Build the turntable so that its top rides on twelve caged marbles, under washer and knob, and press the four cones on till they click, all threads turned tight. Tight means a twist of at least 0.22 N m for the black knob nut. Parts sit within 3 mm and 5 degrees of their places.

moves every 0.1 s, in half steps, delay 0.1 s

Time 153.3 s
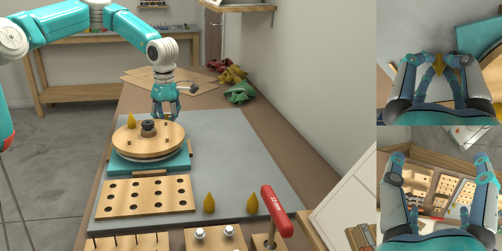C526 R430526298500600500539500592126t500427623i572500623m500572623r428500623e379485247 L478595449500600500560500420019t500516623i517500622m500483623r484500622e423518490

L501412458500514500500i490500496
L502426434500516500500t500493497i492500497m500510496r506500498
L503446418500514500500t500495498i494500498m500508497r504500498
L503464422500514500500r505500498
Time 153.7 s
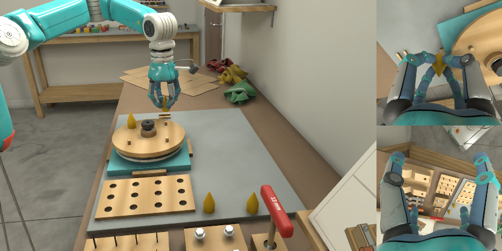C526 R430526298500600500539500592126t500427623i572500623m500572623r428500623e379485247 L478577438500600500552500415019t500516622i517500622m500484623r484500622e428519488

L502480442500512500500
L500492468
L499496490500502500500
L498498500
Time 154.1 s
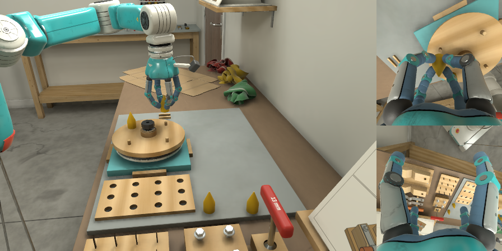C526 R430526298500600501539500592126t500427623i572500623m500572623r428500623e379485247 L479574427501600500546500411019t500516623i517500622m500484623r484500622e433524484

hold
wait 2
L500518500
L500536500
L500536500
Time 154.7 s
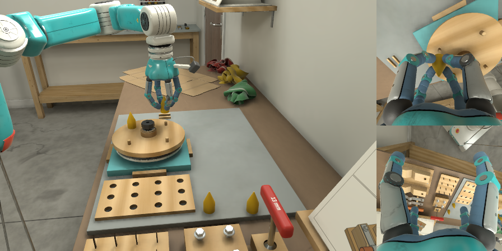C526 R430526298500600501539500592126t500427623i572500623m500572623r428500623e379485247 L479577427500600500546500411019t500516623i517500622m500484623r484500622e434526484

L500526500
L498520500
L498516500
hold
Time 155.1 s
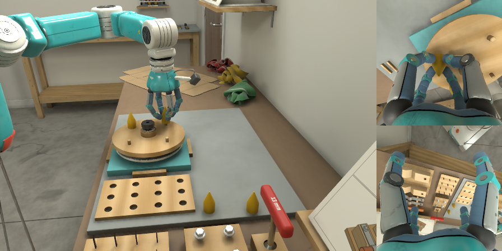C526 R430526298500600501539500592126t500427623i572500623m500572623r428500623e379485247 L479582427500600500546500411019t500516623i517500622m500484623r484500622e434528484

hold
hold
L498506500t500492497i491501496m500511495r508501497
L498514502t500486492i482501490m500520489r516501491
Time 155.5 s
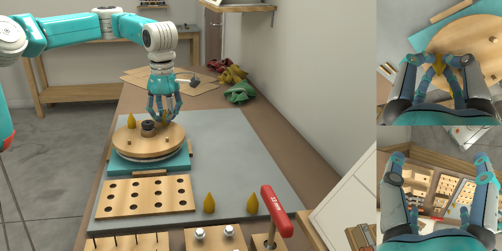C526 R430526298500600501539500592126t500427623i572500623m500572623r428500623e379485247 L479584427501600500546500411019t500516623i517500622m500484623r484500622e434528484

L498518502500500502500t500481489i475501485m500526483r523501486
L498524502t500479487i472501482m500529480r526501483
Lt500477485i470501479m500532477r528501480
Lt500475483i467500475m500534473r531500476
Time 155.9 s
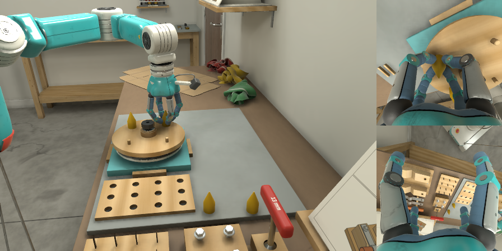C526 R429526298500600501539499592126t500427623i572500623m500572623r428500623e379485247 L479585426501600500546499411017t500515622i516500621m500485622r485500620e434529484

L498508504
L496498504
L498494502
L498490502
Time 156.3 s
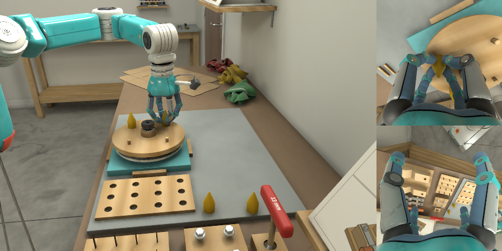C526 R430526298500600501539500592126t500427623i572500623m500572623r428500623e379485247 L479585427500600500546500411016t500515622i516500621m500485622r485500620e434529484

Lt500480487i473500482m500529480r525500483
Lt500481488i475500484m500527482r524500485
Lt500478486i472500480m500530478r527500481
Lt500476484i469500477m500533475r531500477
Lt500480488i474500483m500528481r526500483
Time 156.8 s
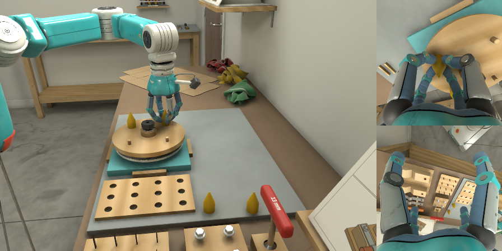C526 R430526298500600501539500592126t500427623i572500623m500572623r428500623e379485247 L479584427500600500546500411017t500515622i515500621m500485622r485500621e434528484

L500496500t500493496i490500495m500511495r510500495
L500498500t500501500i501500500m500499500r499500500
Lt500502500i502500500m500498500r498500500
L498494500t500503500i503500500m500497500r497500500
L498470500t500504500i503500500m500497500r497500500
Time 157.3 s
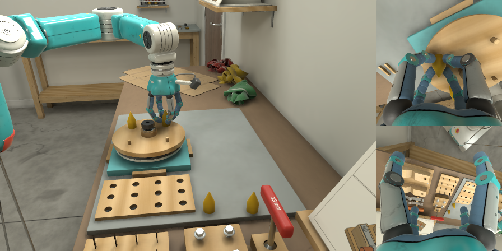C526 R430526298500600501539500592126t500427623i572500623m500572623r428500623e379485247 L479584427500600500546500411021t500517622i518500622m500482623r483500621e434529484

L498446498t500505500i505500501m500495500r494500501
L505434482t500505500m500495500e515484487
L515436461500498500500i504500501r496500501e534498468
L524464433500496500500t500502501m500498501
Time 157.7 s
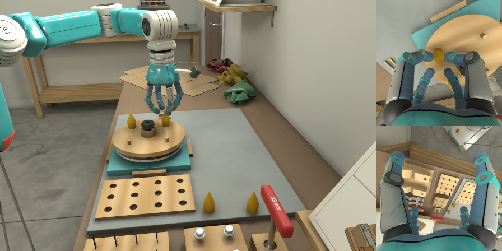C526 R429526298500600500539500592126t500427623i572500623m500572623r428500623e379484247 L480573424500600500546500411032t500523622i523500622m500477622r477500622e438526481

L531498418500496500500
L534514410500496500500r499500501
L534518408500496500500
L534518408500496500500e551516417
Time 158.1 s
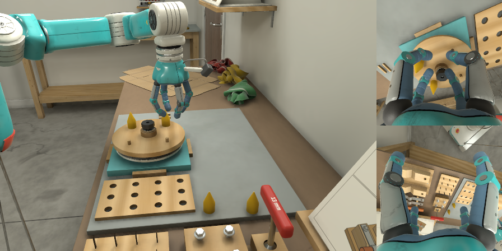C526 R430526298500600500539500592126t500427623i572500623m500572623r428500623e379484247 L487573406500600500549500413035t500524623i524500623m500476623r476500623e451534464

L534518410500494500500e543502421
L534518412e537512416
L534520412500496498500e532518412
L534520410500496498500m500499500
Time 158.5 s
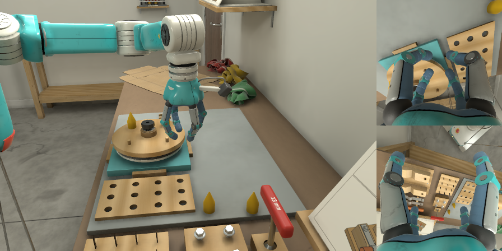C526 R430526298500600500539500592126t500427623i572500623m500572623r428500623e379485247 L494577389499600500552501414035t500524623i524500623m500476623r475500623e458536450

L534518410498496498500
L532520410498496500500
L531522416500496498500
L524522435500496498500
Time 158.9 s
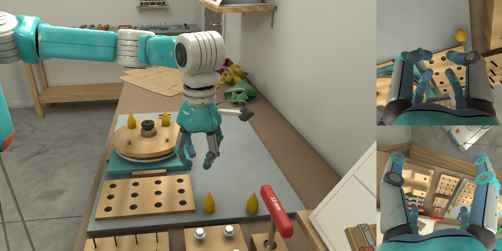C526 R430526298500600500539500592126t500427623i572500623m500572623r428500623e379484247 L501582369499600500554501416036t500524623i524500623m500475623r475500623e463538429

L515520457
L507512480
L502502496
hold
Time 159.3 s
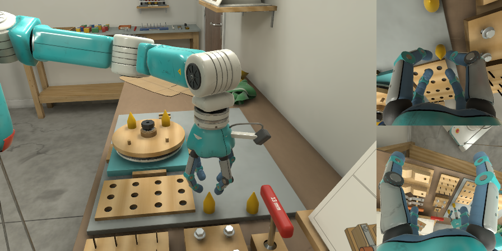C526 R430526298500600500539500592126t500427623i572500623m500572623r428500623e379484247 L506587358500600500556501417036t500524623i524500623m500475623r475500623e463539417

hold
L496522500500498500500
L494544498
L494550498
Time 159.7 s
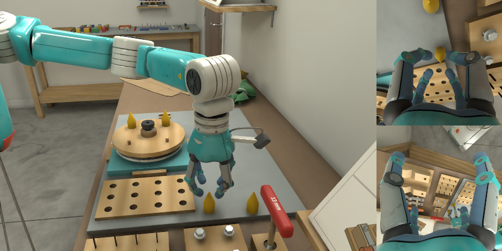C526 R430526298500600501539500592126t500427623i572500623m500572623r428500623e379484247 L505592358500600500556501417036t500524623i524500623m500475623r475500623e463541417

L496542500
L498524500
L498506500
hold
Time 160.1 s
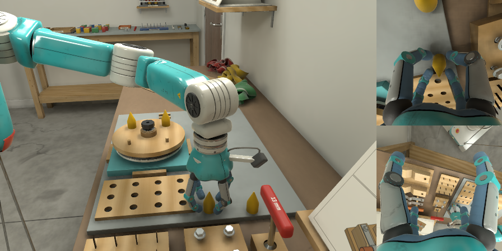C526 R430526298500600501539500592126t500427623i572500623m500572623r428500623e379484247 L505598358500600500556500417036t500524623i524500623m500475623r475500623e462544416

hold
Lt500495500i497500501m500505500r505500500
Li496500501m500506500
Lt500494500i495500500m500506500r506500500
Lt500495500i494500500m500506500r505500500
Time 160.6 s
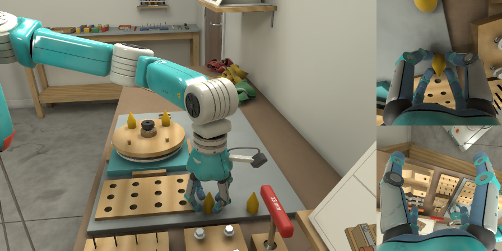C526 R430526298500600501539500592126t500427623i572500623m500572623r428500623e379484247 L505598358500600500556500417029t500521623i523500624m500478624r478500623e462544416

Lt500496499i494500498m500505498r505500498
Lt500498500i497500500m500503500r502500500
Lt500497498i496500498m500505498r505500498
Lt500493497i491500496m500510496r509500496
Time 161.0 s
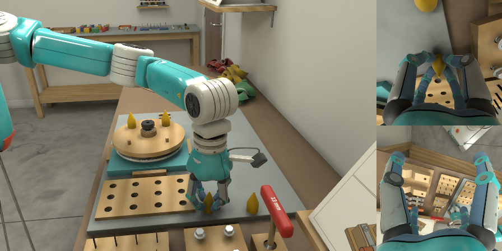C526 R430526298500600501539500592126t500427623i572500623m500572623r428500623e379484247 L505598358500600500556500417021t500517623i518500623m500482623r483500623e462544416

L496494502t500492496i490500495m500511494r510500495
L487476511t500494497m500510495r509500496
L472458524500502500500
L453450543500504500500t500493497i490500496m500510496r510500496
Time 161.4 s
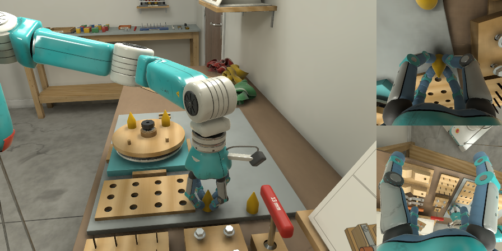C526 R430526298500600501539500592126t500427623i572500623m500572623r428500623e379484247 L504596359500600500556501417019t500516623i517500623m500484623r484500622e462544418

L436456560500506500500t500492497i489500495m500512495r511500495
L428462567500506500500t500492496m500512494
L423464569500508500500
L424466567500508502500t500493497i490500496m500511495r510500496
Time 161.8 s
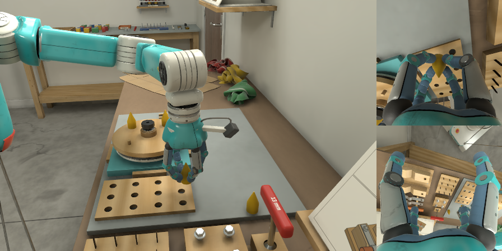C526 R430526298500600501539500592126t500427623i572500623m500572623r428500623e379484247 L492587370500600500553500415018t500516623i516500623m500484623r484500623e462541436

L426466567500508502500t500494497i491500496m500510496r509500496
L426466567500510502500
L424466567500510502500i492500496m500509496r508500496
L426468567500508500500
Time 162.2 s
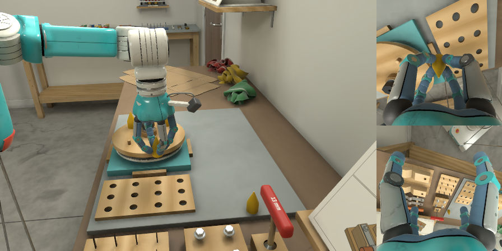C526 R430526298500600501539500592126t500427623i572500623m500572623r428500623e379484247 L476580385500600500547500412019t500516623i517500623m500483623r484500623e457538454

L428470565500508500500
L440478554500508502500
L455488539500506502500
L477496519i491500496m500511495r509500496
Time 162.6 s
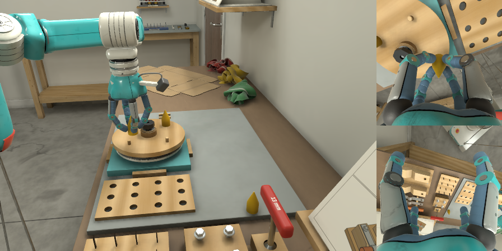C526 R430526298500600501539500592126t500427623i572500623m500572623r428500623e379484247 L460575400500600500541499409019t500516623i517500622m500483623r484500623e446530472

L492498505t500493497
hold
hold
L500516502
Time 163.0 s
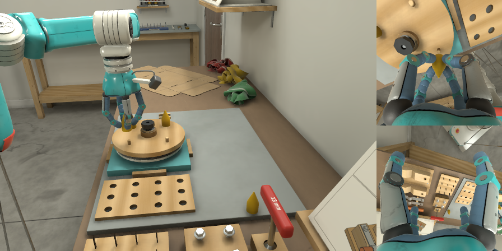C526 R430526298500600501539500592126t500427623i572500623m500572623r428500623e379484247 L458575401500600500541500409019t500516623i517500622m500483623r484500623e446529472

L502534502
L500534500
L500524500
L498520500
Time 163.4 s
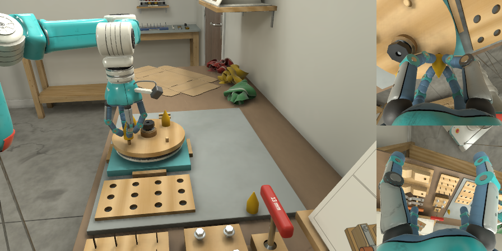C526 R430526298500600501539500592126t500427623i572500623m500572623r428500623e379484247 L458581401500600500541500409019t500516623i517500622m500483623r484500623e445533473

L498516502t500494497i492500496m500510495
hold
hold
Li491500496
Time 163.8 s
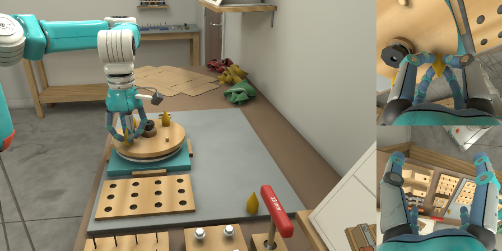C526 R430526298500600501539500592126t500427623i572500623m500572623r428500623e379484247 L458584402500600500541500409019t500516623i517500622m500484623r484500623e445534473

L500498500t500493497i490500496m500511495r510500495
L500500500t500490495i486500493m500515492r514500492
L498508500t500482489i475500485m500526483r525500484
L498516500t500475483i466500475m500535473r533500474
L498520502t500475483i466500474m500535473r534500474
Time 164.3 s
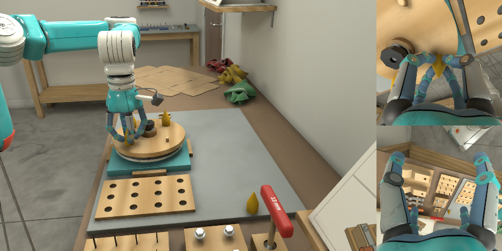C526 R430526298500600501539500592126t500427623i572500623m500572623r428500623e379484247 L458585401500600500541500409017t500515622i516500622m500484622r485500622e445534473

L498524502t500475483m500535473
L498524502i466500473r534500474
L498520504502502502500
L498510504
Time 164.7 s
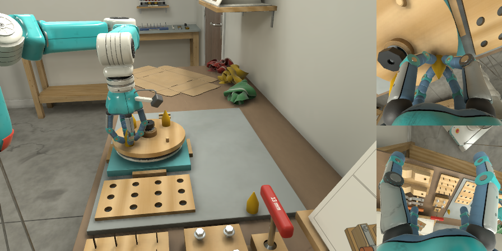C526 R429526298500600501539499592126t500427623i572500623m500572623r428500623e379484247 L458585401501600499541499409016t500514622i515500621m500485621r485500621e445535473

L498500504
L498496502
L498494502
L498492500
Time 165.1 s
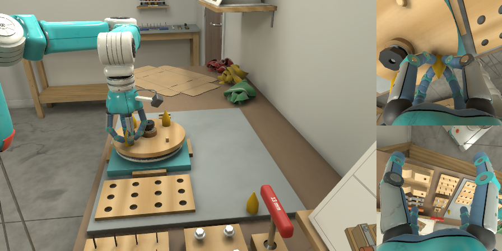C526 R430526298500600501539500592126t500427623i572500623m500572623r428500623e379485247 L458585401500600500540500408016t500514622i515500621m500485622r485500621e445535473

hold
L500496500
hold
hold
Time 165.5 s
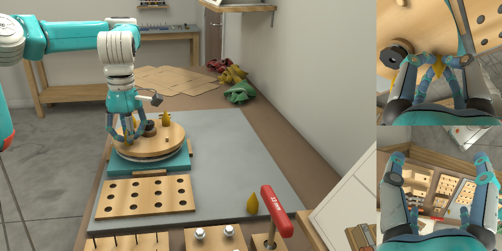C526 R430526298500600501539500592126t500427623i572500623m500572623r428500623e379484247 L458585401500600500540500408016t500514622i515500622m500485622r485500621e445534473

Lt500476484i467500475m500534474r533500475
Lt500488493i482500490m500518490r518500490
L498498502t500501500i499500500m500501500r501500500
Lt500502500i501500500m500499500r499500500
L498494500t500502500i502500500m500498500r498500500
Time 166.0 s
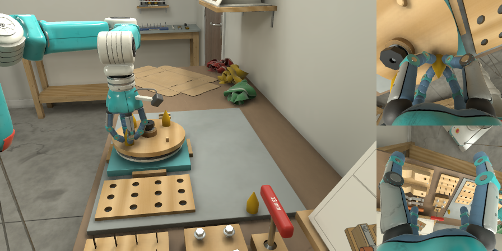C526 R430526298500600501539500592126t500427623i572500623m500572623r428500623e379484247 L458585401500600500540500408020t500516622i517500622m500483623r484500622e445534473

L498474500t500503499i503500499m500497499r497500499
L498452500t500505500i505500500m500495500r494500500
L498438500t500505501i505500501m500494501
L498438500t500504501i504500501r495500501
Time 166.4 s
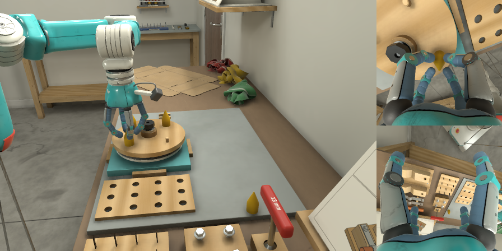C526 R430526298500600501539500592126t500427623i572500623m500572623r428500623e379484247 L458580401500600500540500408026t500520622i520500622m500480622r481500622e446532473

L498460502t500503501i503500501
hold
hold
hold
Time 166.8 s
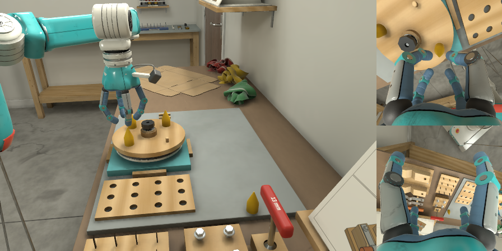C526 R430526298500600501539500592126t500427623i572500623m500572623r428500623e379484247 L458572402500600500540500408035t500524623i524500623m500476623r476500623e446528472

hold
hold
L500500500
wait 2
L498496500
hold
B501500499
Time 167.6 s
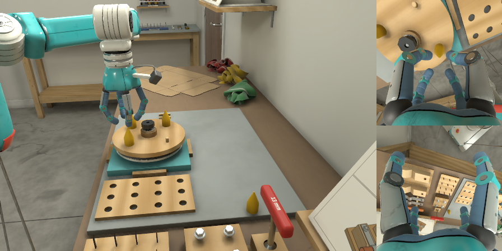C526 R430526298500600501539500592126t500427623i572500623m500572623r428500623e379484247 L458572401500600500540500408035t500524623i524500623m500476623r476500623e446529472

L498498500 B505500489
B511500472
B517499456
R500500496 L502498496 B520498449
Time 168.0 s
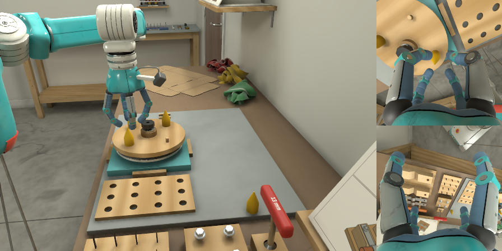C526 R429526293500600500543500590126t500427623i572500623m500572623r428500623e378484246 L463572395500600500536500407035t500524623i524500623m500476623r476500623e452529468

L502498496 B518498455
B512496474
R498496504
L493496508
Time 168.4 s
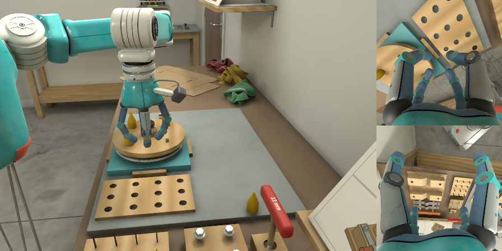C526 R428526281500600501553499585126t500427623i572500623m500572623r428500623e369484240 L473572379500600501524501403035t500524623i524500623m500476623r476500623e473529451

hold
hold
hold
hold
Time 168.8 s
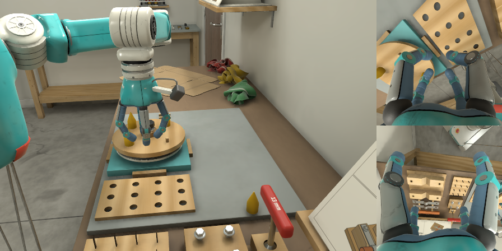C526 R428526282500600501553500585126t500427623i572500623m500572623r428500623e370484241 L473572380500600500525500403035t500524623i524500623m500476623r476500623e472529452

R496496504
hold
hold
L527504490 B500500500
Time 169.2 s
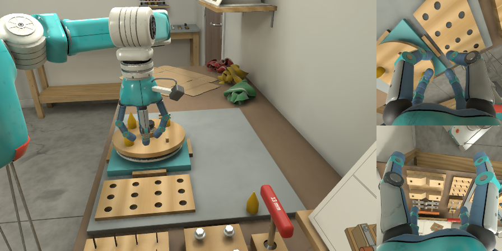C526 R428526283500600501553500585126t500427623i572500623m500572623r428500623e370484241 L472572380500600500525500403035t500524623i524500623m500476623r476500623e472529452

L553510479
L578516469
L593518464
L599520460
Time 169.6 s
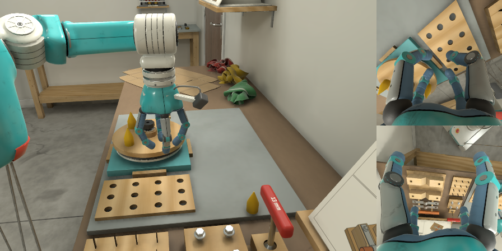C526 R428526283500600500553500585126t500427623i572500623m500572623r428500623e370484241 L485575375500600500525500403035t500524623i524500623m500476623r476500623e474532447

L599520460
L597518462
L599518462
L599520460
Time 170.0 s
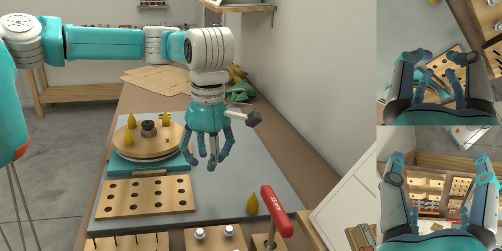C526 R428526283500600500553500585126t500427623i572500623m500572623r428500623e370484241 L510580365499600500525501403035t500524623i524500623m500476623r476500623e480537430

L595522462
L574524471
L551524479
L525512490
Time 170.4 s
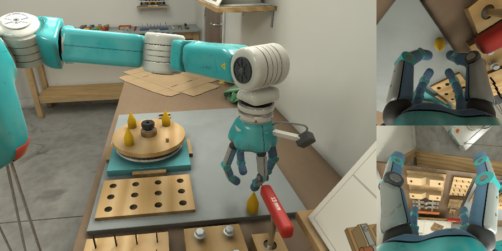C526 R428526282500600501553500585126t500427623i572500623m500572623r428500623e370484241 L525585359499600500525501403035t500524623i524500623m500476623r476500623e482538418

L508502495
hold
hold
hold
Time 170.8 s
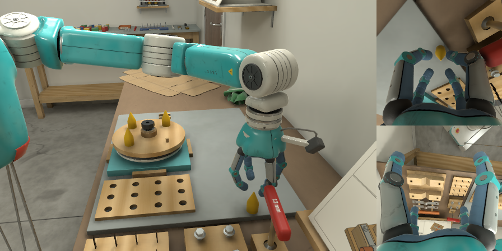C526 R428526283500600501553500585126t500427623i572500623m500572623r428500623e370484241 L527587358500600500525500403035t500524623i524500623m500476623r476500623e482538414

hold
L498496502
hold
L498496502
